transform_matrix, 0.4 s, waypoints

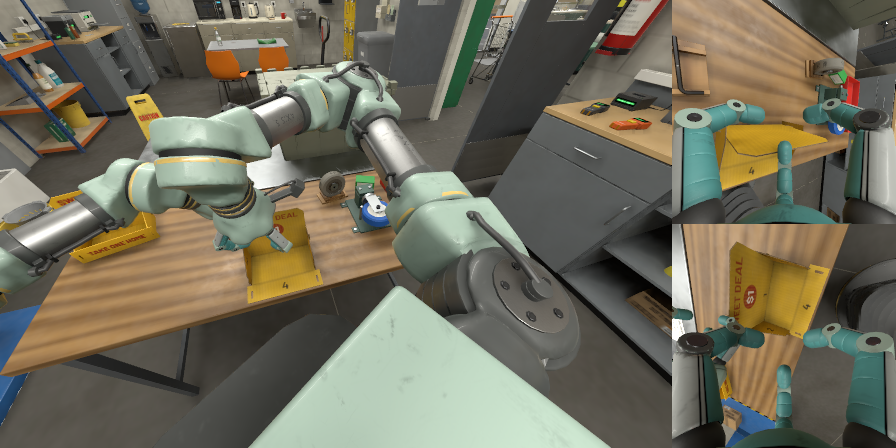R 387 -153 1061, 27 -21 -94, -66 67 -34, 47, tips 0 -32 132, 27 15 133, -27 16 133. L 554 -199 1013, 20 -68 -71, 21 -67 71, 47, tips 0 31 133, 27 -16 133, -28 -15 133. Base. Head -45 47. Camera 83 -56 1405, 48 -48 -73, -70 -71 0
right matrix: -0.703 -0.656 0.274 0.387 -0.710 0.672 -0.211 -0.153 -0.046 -0.343 -0.938 1.061; gripper: 0.047; thumb: 0.000 -0.032 0.132; index: 0.027 0.015 0.133; middle: -0.027 0.016 0.133
left matrix: 0.957 0.209 0.202 0.554 0.291 -0.675 -0.678 -0.199 -0.005 0.708 -0.706 1.013; gripper: 0.047; thumb: 0.000 0.031 0.133; index: 0.027 -0.016 0.133; middle: -0.028 -0.015 0.133
base: 0.000 0.000 0.000
head: -0.779 0.819

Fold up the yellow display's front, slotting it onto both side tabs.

right matrix: -0.549 -0.808 0.214 0.365 -0.809 0.449 -0.379 -0.136 0.210 -0.381 -0.900 0.978; thumb: 0.000 -0.031 0.132
left matrix: 0.956 0.204 0.210 0.553 0.293 -0.675 -0.677 -0.200 0.003 0.709 -0.706 1.007; gripper: 0.055; thumb: 0.000 0.031 0.132; middle: -0.034 -0.025 0.137
